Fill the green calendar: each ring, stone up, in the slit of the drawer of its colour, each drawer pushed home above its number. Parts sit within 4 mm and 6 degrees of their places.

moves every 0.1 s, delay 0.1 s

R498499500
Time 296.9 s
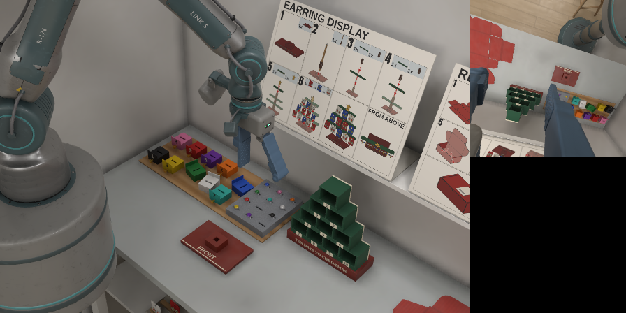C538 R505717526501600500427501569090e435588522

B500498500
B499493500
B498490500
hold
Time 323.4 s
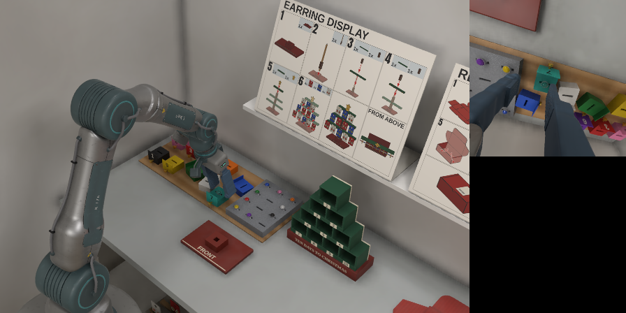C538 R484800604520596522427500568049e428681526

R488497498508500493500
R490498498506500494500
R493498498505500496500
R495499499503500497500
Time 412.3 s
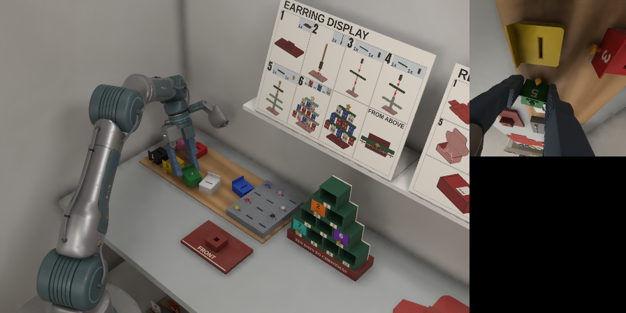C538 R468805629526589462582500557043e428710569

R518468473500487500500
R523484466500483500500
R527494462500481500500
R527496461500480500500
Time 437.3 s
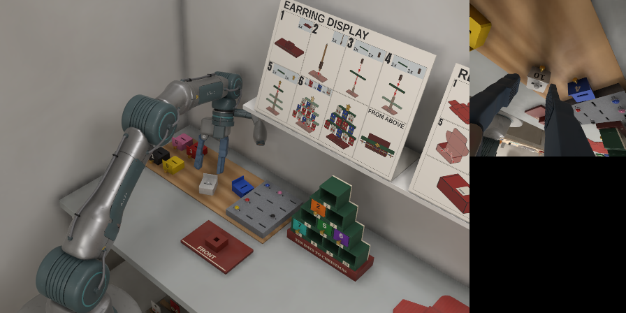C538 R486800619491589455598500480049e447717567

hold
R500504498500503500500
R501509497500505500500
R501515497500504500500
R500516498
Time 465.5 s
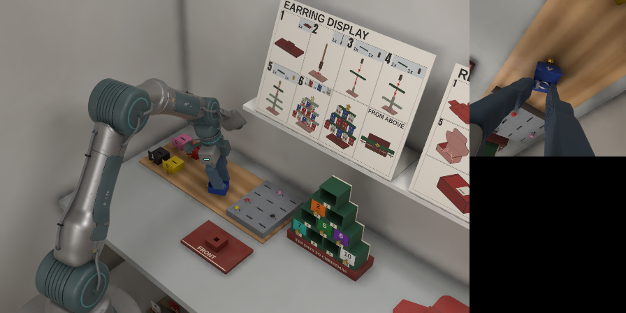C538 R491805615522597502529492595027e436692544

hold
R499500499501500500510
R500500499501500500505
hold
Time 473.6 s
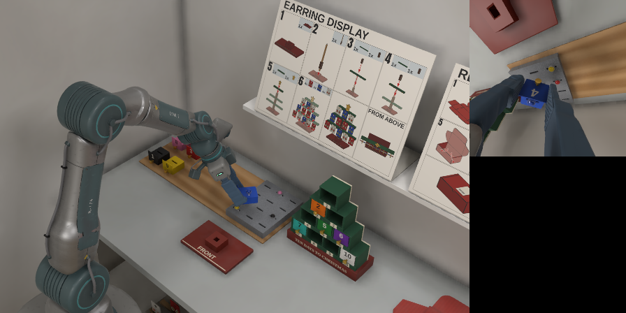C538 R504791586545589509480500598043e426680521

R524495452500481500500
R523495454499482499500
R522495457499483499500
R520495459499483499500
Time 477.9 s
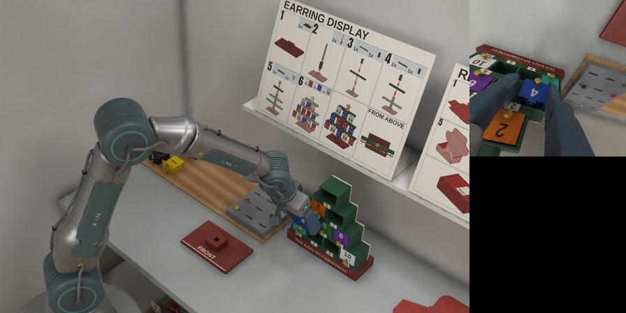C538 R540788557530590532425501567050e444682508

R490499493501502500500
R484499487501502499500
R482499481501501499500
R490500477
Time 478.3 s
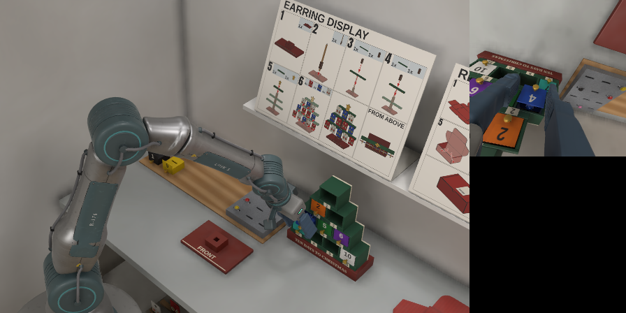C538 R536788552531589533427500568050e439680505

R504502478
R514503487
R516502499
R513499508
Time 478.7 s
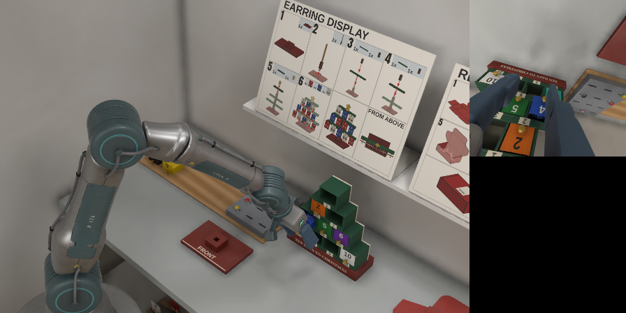C538 R539790546531589534427500568050e441680504

R510498510
R509498510
R507499509
R504499507
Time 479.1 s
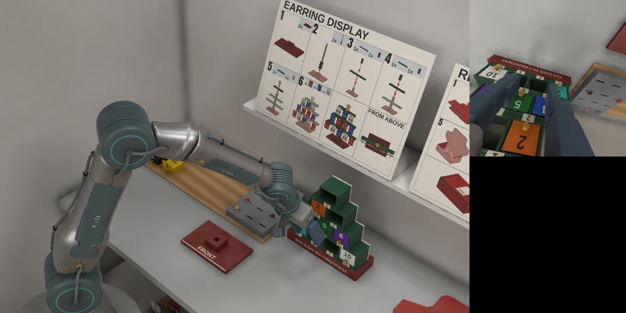C538 R543789550531589533427500568050e445682506

hold
hold
hold
R490497492499500501483
R479496485497500502500
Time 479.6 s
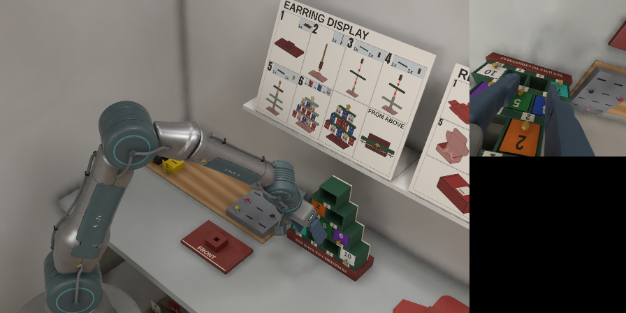C538 R544790551531589533427500568050e445682506

R464498493496500504500
R457501511495500505500
R458505530494500505500
R462506541494499505500
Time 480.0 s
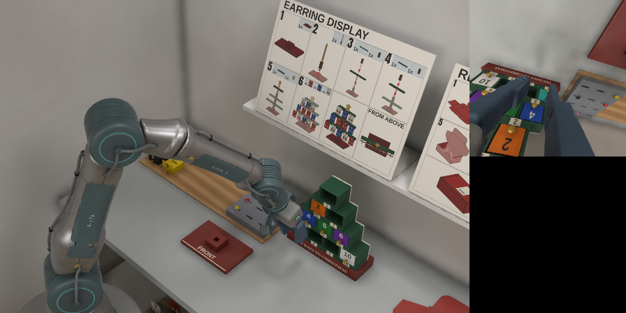C538 R532790549526592529427500568033e438680505

R465507546495499505500
R466506547495500505500
R466506547495500505500
R467506547496499506500
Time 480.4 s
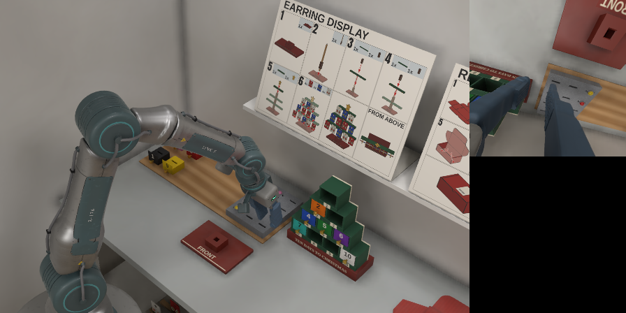C538 R517793567520596521427501568033e435680512

R470506545496499505500
R474506541497500505500
R480508534497500504500
R486511525
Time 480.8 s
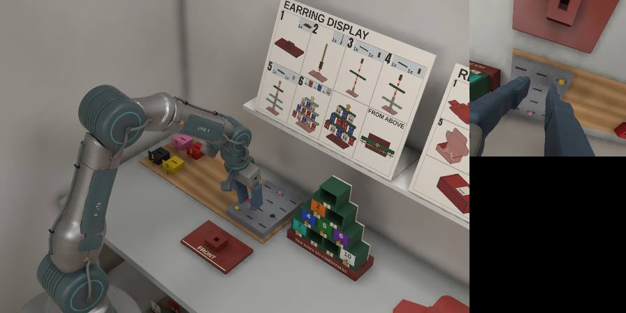C538 R505796585514598514427501568033e436682522

R493512515
R497510507500500501500
R499505502
hold
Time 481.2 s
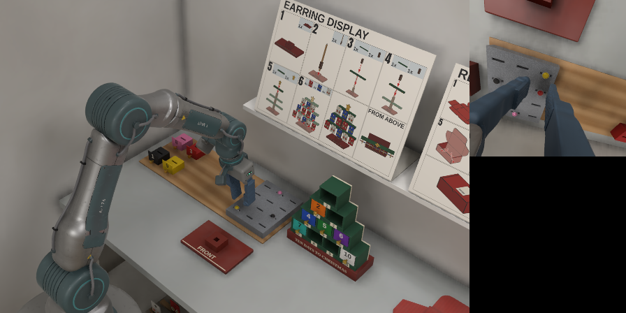C538 R502800593512599512427500568033e438685527

hold
hold
R500499499
hold
hold
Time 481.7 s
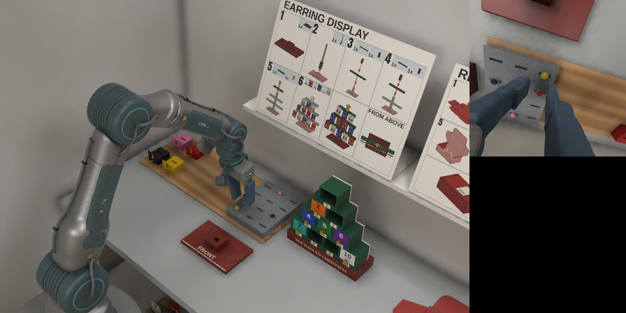C538 R502801593511599512427500568033e439685528

hold
R500499499
hold
hold
R500498499
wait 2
R499505499
R499511498501500499500
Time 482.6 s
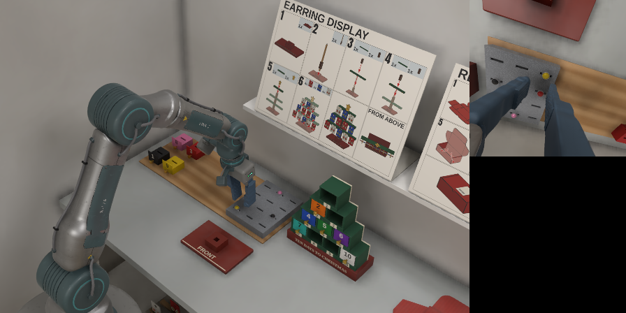C538 R502801593511599512427500568033e439685528

R499513498
R500508498
R501503497498501498500
R503500495496501496500
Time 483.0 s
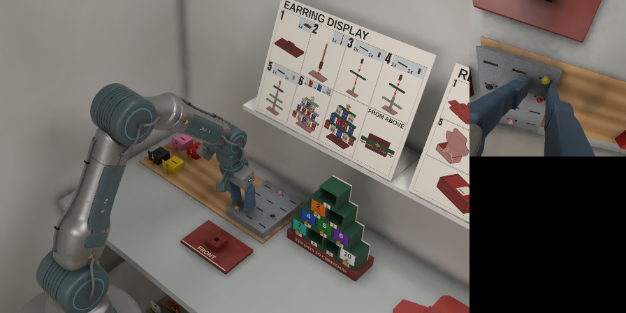C538 R502806592512598513427500568033e440686529

R504498494494501494500
R505497494494501494500
R507499492
R508500491
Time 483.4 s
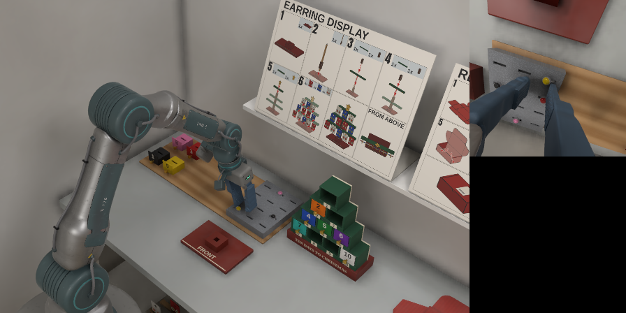C538 R504805591520598505428511569033e439686530

R506499493501500500500
R503499495
R500498499501500501500
R498497501502500502500
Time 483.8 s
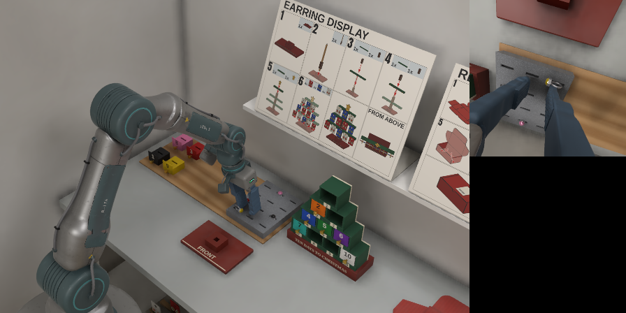C538 R506805588519598506428510569033e440686529

R495496504504499504500
R492494506506499505500
R489494506506499506500
R487495504505498506500
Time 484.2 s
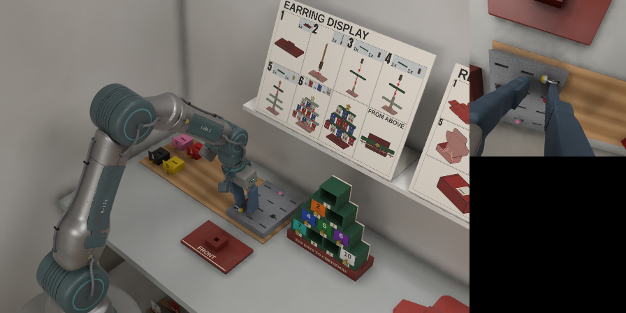C538 R504804590514598512427502568033e440686528

R489499499504498505500
R492503496504499504500
R495505496
R498505498
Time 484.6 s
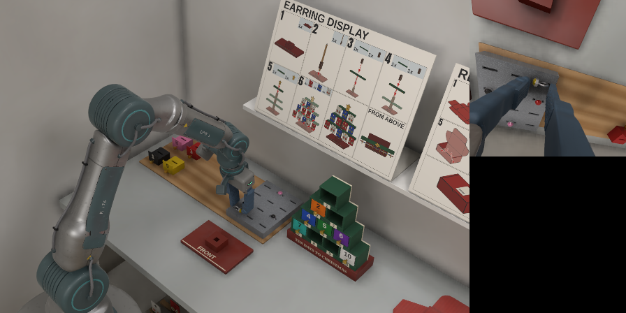C538 R500805590507598517426493567033e440685526

R499503499
R499502499
hold
R499499499
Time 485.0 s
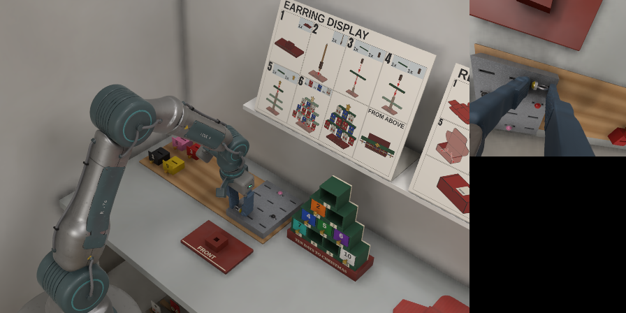C538 R500806590507598518426493567033e440685526

hold
hold
R500499499500500500492
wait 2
R499499500500500500495
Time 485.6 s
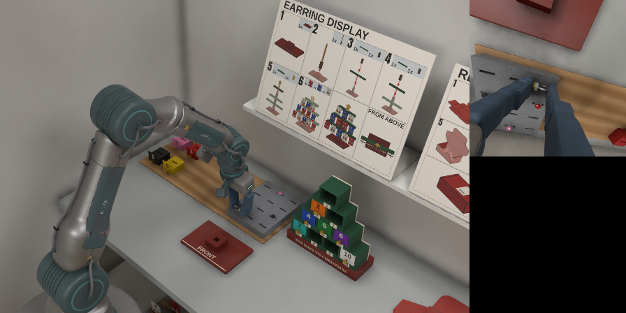C538 R500806590506598517426493567028e441685526

R498491500
R497476501
R490468510499500500500
R479473523498500502500
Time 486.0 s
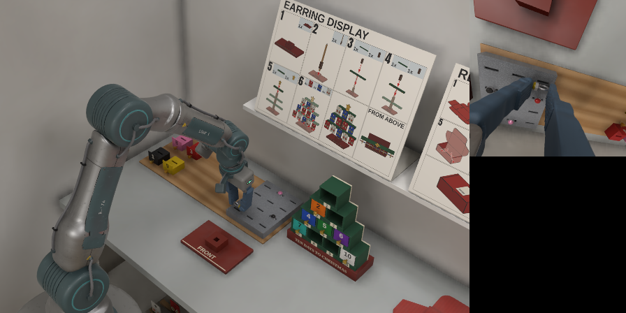C538 R499801590506598517426493567027e439684525

R468485535497500503500
R463494540497500504500
R461498542497500504500
R461500542497499504500
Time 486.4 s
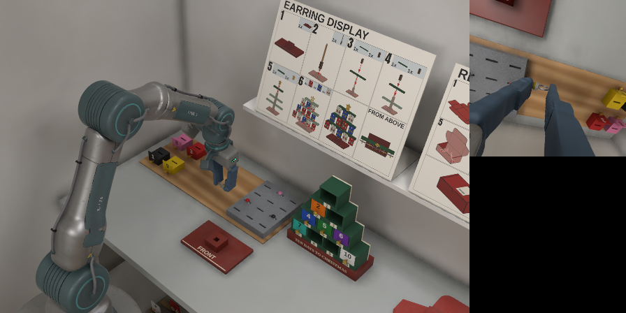C538 R485795606502599512427493568027e434685531

R461500541497499504500
R462500541497500504500
R462500541497500504500
R462500542497500504500
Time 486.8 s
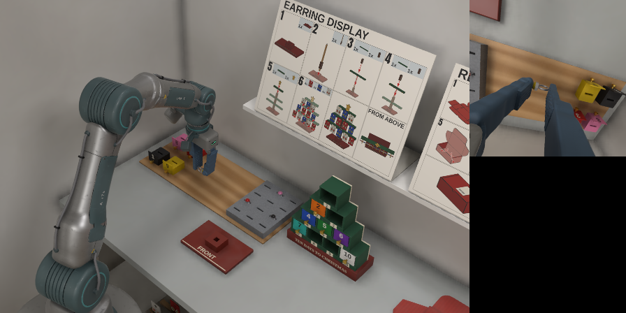C538 R471796621498600507427494568027e432688540

R463500540497500504500
R466500536497500504500
R472503529498500503500
R479507522499500503500
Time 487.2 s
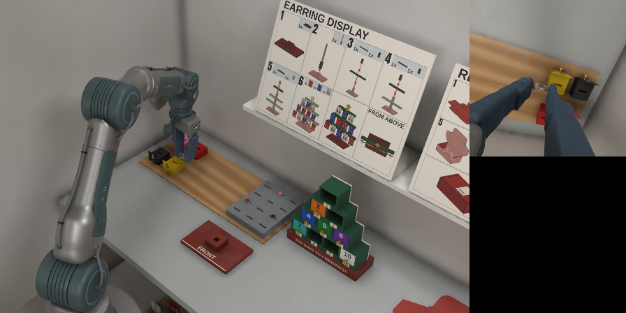C538 R456796637493600502427494568027e429695552

R486510514
R493511507
R498508501
R500503499
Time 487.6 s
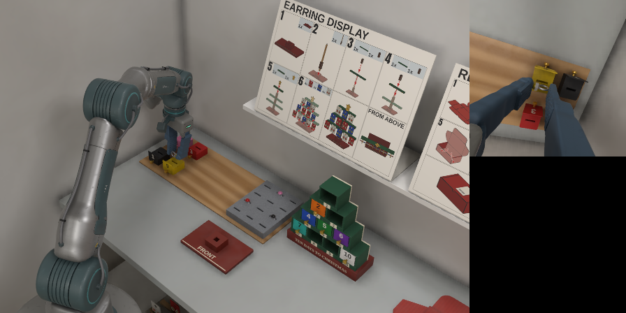C538 R451801643491600501427493568027e428700559

hold
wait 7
R501498498
hold
hold
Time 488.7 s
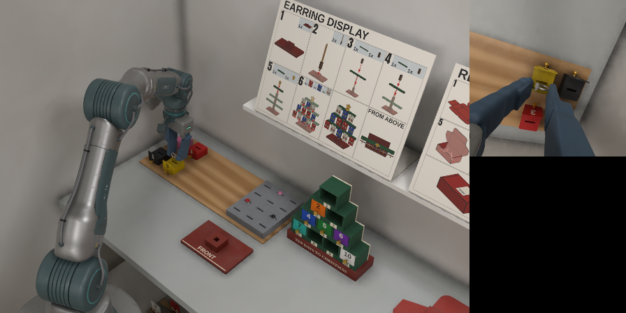C538 R451801643491600501427493568027e429700559

hold
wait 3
R501505498500501497500
R501510497500501494500
R500510497501501495500
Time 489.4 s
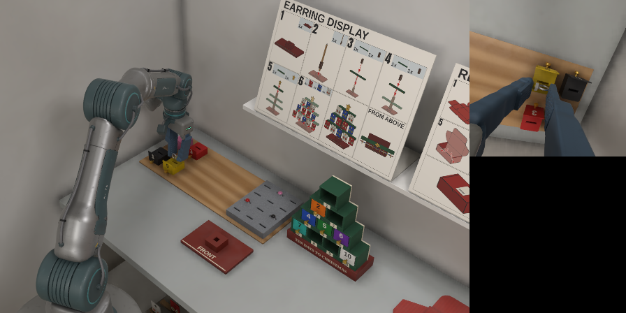C538 R452803643494600501428495569027e428700559

R500506498501500497500
R501504498
R501504499
hold
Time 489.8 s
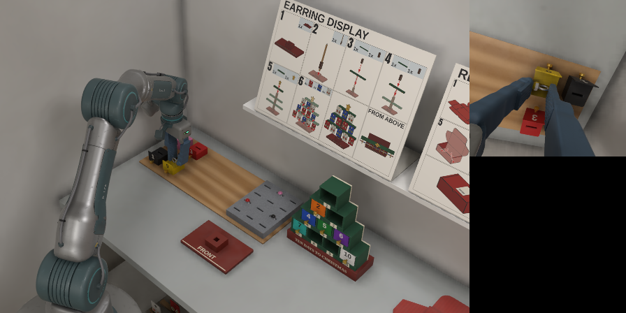C538 R452806642498600502427497569027e427700559

hold
hold
R504499495
R508498491
R509498490
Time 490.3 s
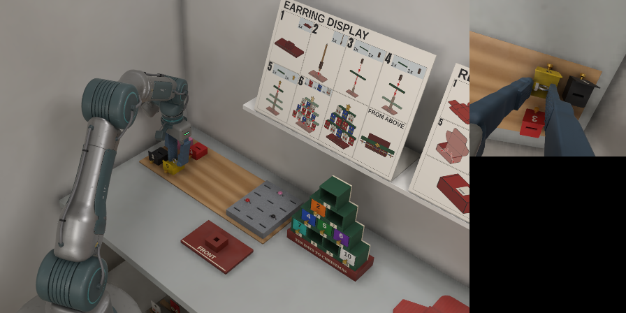C538 R452806642498600502427497569027e428700559

R506498492
R503499496
hold
hold
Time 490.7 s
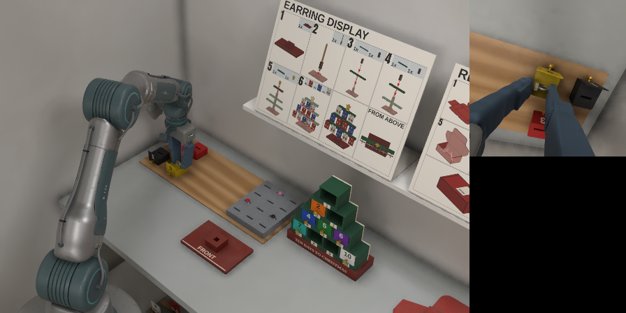C538 R455806639498600502427497569027e429699557

R500499499500500500510
R500499499500500500505
hold
hold
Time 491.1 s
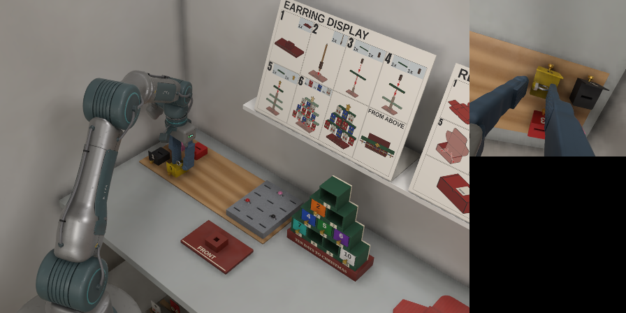C538 R455806639498600502427497569032e429699558

R500497498
R499494499499500499500
R498489500498500498500
R498487499498499498500
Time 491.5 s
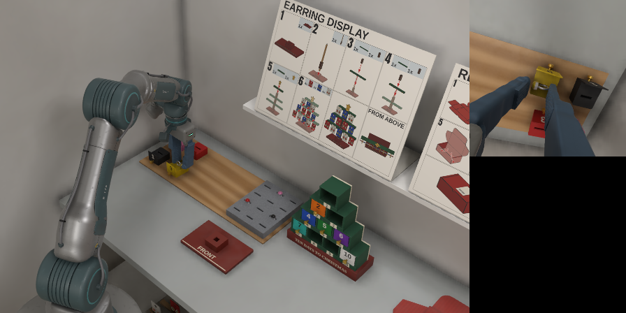C538 R455805639498600501427498569032e429699558

R500488495
R506492491
R509497490
R506502494
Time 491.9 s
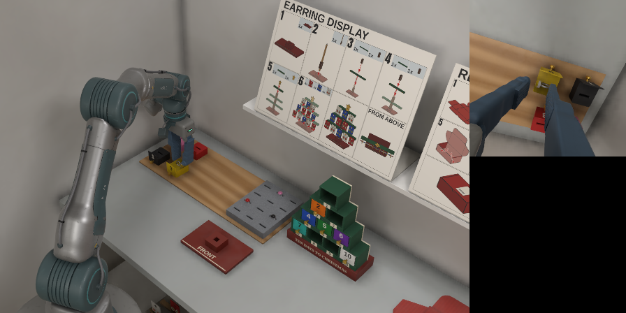C538 R456802638500600499427500568032e428698556

R500506499
R496506502
R496506501
R497507501
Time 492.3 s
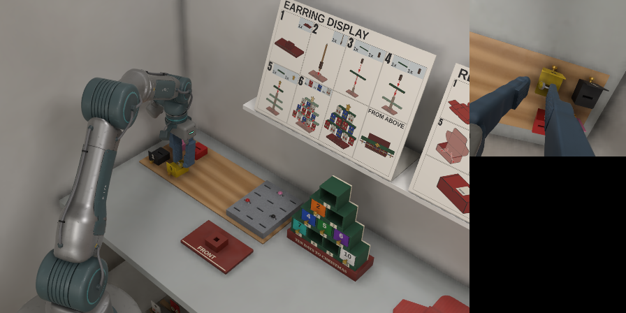C538 R456804638500600500427500568032e428698556

R498506500
R498499499
R500491497
R506490493
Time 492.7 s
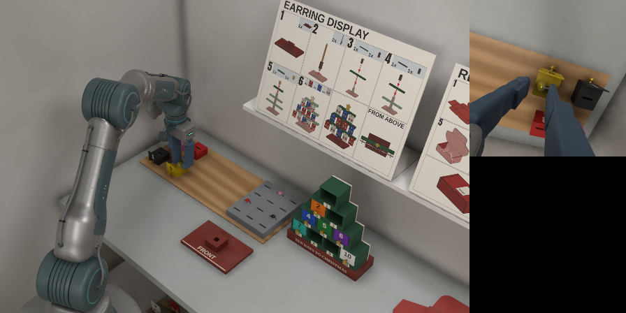C538 R455804638500600499427500568032e428698557

R511494488
R508501491
R501505498
R495507504
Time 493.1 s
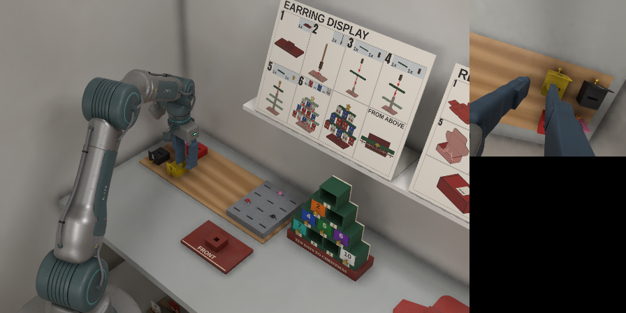C538 R458803635500600500427500568032e429697555

R493508505
R494508503
R497506500
hold
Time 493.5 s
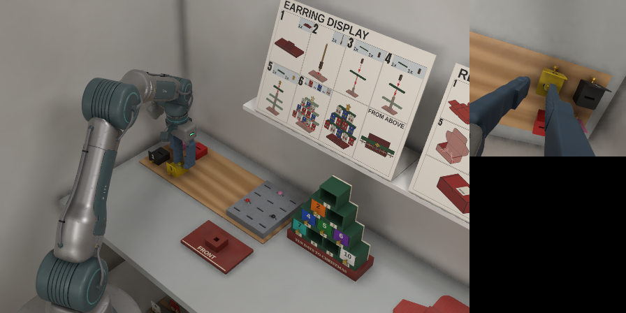C538 R457804637500600500427500568032e428698557

hold
R500500498502500497517
R500495498506500495500
R498490499509500491500
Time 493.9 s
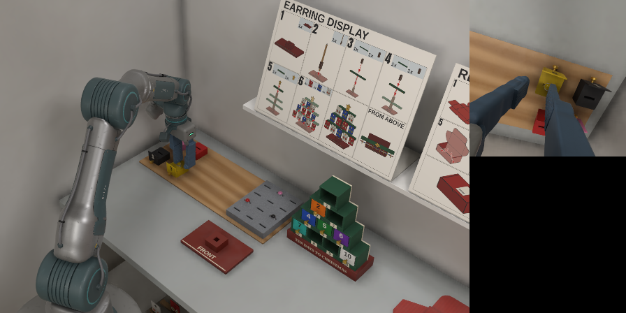C538 R456804638502600502427500568042e428698556

R496487499511500489500
R490488499512500488500
R488492498512500488500
R486496498511500489500
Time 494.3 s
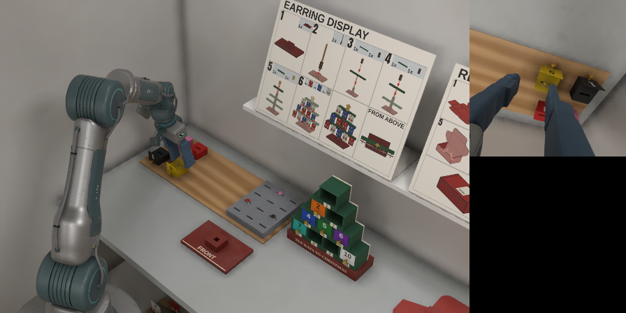C538 R454800637517597517427500568049e422691548

R486498497510500491500
R488498497508500493500
R491497498506500494500
R494498498505500496500
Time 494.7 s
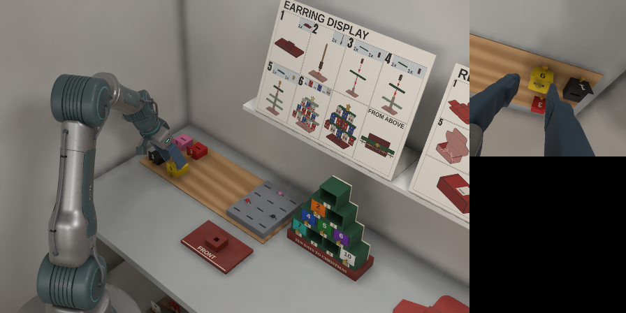C538 R449800637528591529427500568049e416686542

R495498498503500497500
hold
hold
R501499499
